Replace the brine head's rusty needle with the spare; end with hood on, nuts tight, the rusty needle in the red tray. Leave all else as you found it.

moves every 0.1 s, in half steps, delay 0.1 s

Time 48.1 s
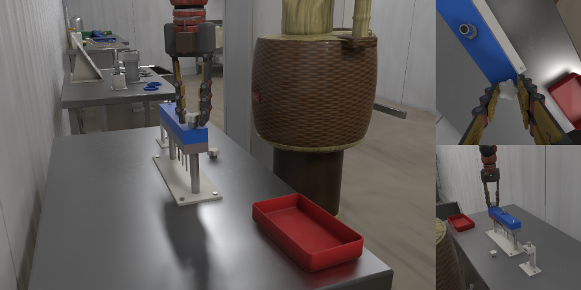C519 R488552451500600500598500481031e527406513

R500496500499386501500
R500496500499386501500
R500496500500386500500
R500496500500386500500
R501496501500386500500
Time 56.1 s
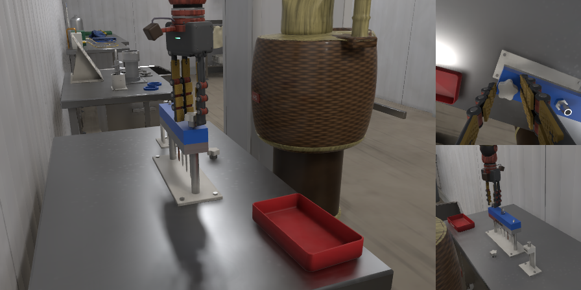C519 R488551451500600500433500574042e527406514

R503496503499546501500
R503496503500588500500
R500496503500610500500
R500496503500614500500
R500496503500614500500
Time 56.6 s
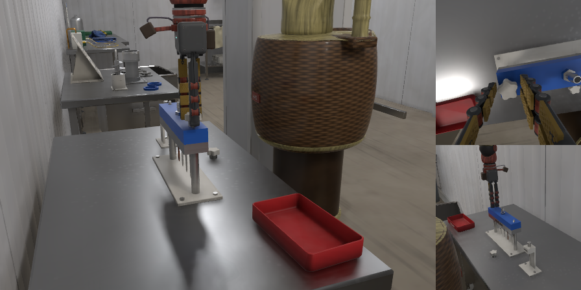C519 R488551451500600500481500598042e527406514

R503496503500614500500
R503496503500614500500
R503496503500614500500
R500496503499614501500
R500496503499612501500
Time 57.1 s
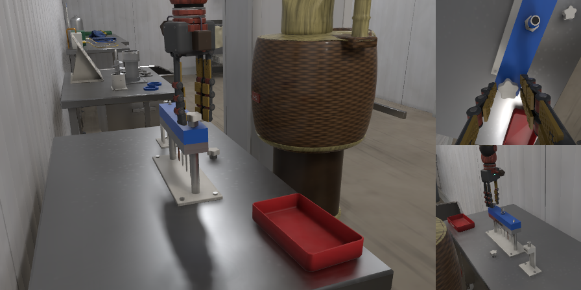C519 R488551451500600500582500557042e527406514

R502496504500612500500
R501496501500614500500
R501498501500614500500
R502496504500614500500
R502496504500614500500
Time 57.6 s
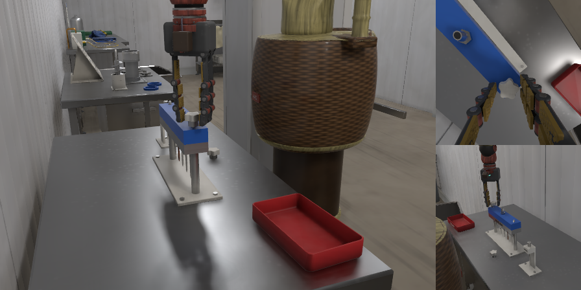C519 R488551450500600500591500458042e527406514

R502496504499614501500
R502496504499612501500
R500496503499612499500
R501496501499614499500
R501496501500614500500
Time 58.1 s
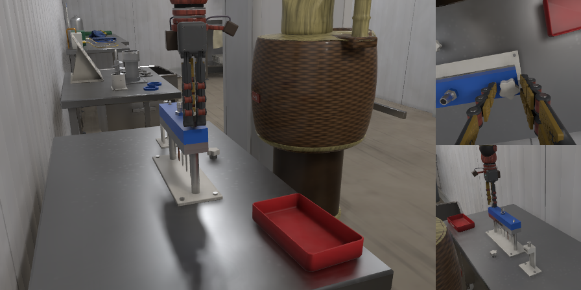C519 R488551451500600500519500402042e527406514

R503496503500614500500
R503496503500614500486
R502496504500614500500
R500496503499606501500
R500496503499566501500
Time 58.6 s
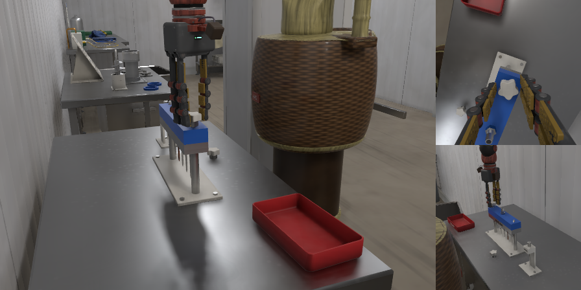C519 R488551451500600500418501442042e527406514

R503496503500524500500
R503496503
hold
hold
hold
R502496504500454500500
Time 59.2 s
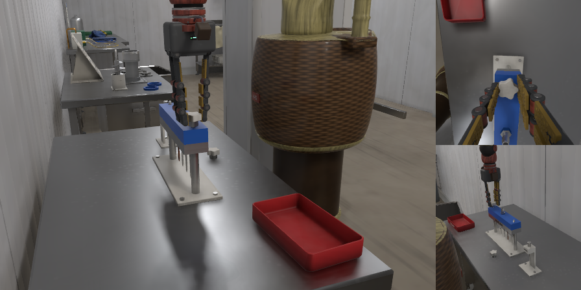C519 R488551451500600500409500460032e527406514

R502496504500406500500
R502496504500388500500
R502496504500388500500
R502496504500386500500
R502496504500386500500
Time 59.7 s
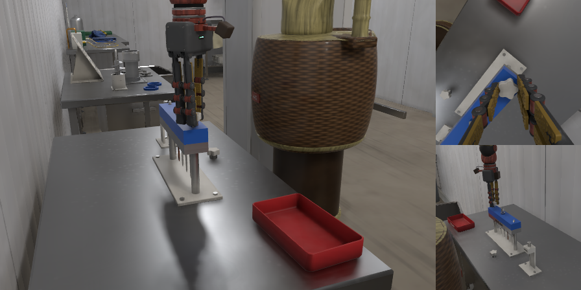C519 R488551450500600500460500408032e527406514

R502496504500386500500
R502496504500386500500
R502496504500386500500
R502496504500386500500
R500496506500386500500
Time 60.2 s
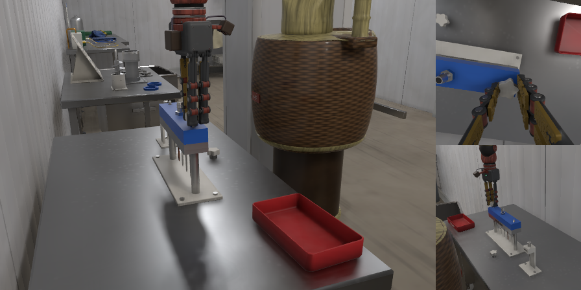C519 R488551450500600500551500414031e527406514

R500496506500386500500
R500496506501386501500
R500496506501386501500
R499496504500386500500
R499496504500388500500
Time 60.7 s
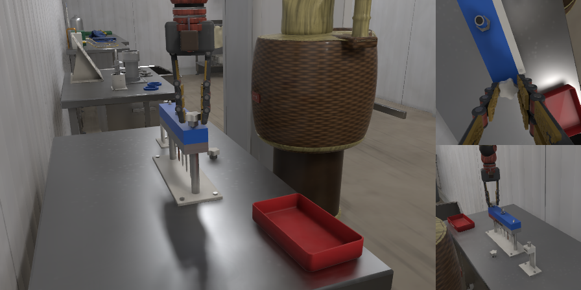C519 R488551450500600500599500512031e527406514

R499496504501388501500
R499496504501386501500
R499496504500386503500
R500496503499386501500
R500496503500386500500
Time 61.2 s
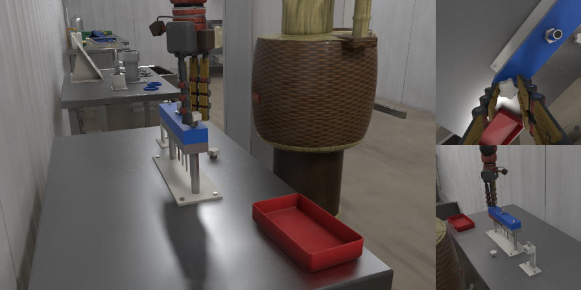C519 R488551451500600500540500592031e527406514

R500496503500386500500
R500496503499386501500
R500496503499394501510
R500496503500432500500
hold
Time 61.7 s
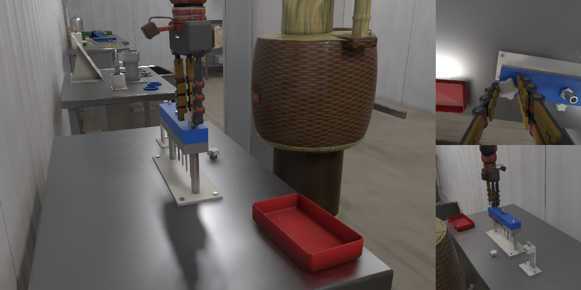C519 R488551451501600500442500582031e527406514

R500496503499496501500
hold
R503496503
R501496501500508500500
R501496501500546500500
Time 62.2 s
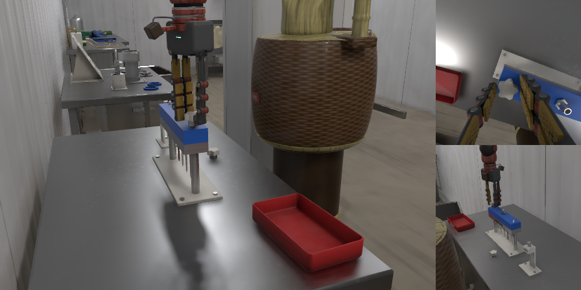C519 R488551451500600500433500574042e527406514

R501496501500586500500
R502496504500606500500
R502496504500608500500
R502496504500610500500
R501498501500610500500
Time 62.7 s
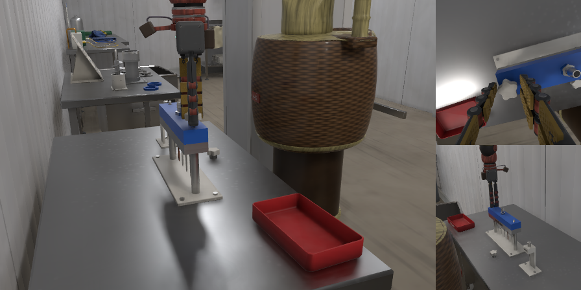C519 R488551451500600500499500600042e527406514

R501498501499610501500
R500496503499608501500
R502496504500608500500
R502496504500610500500
R501496501500610500500
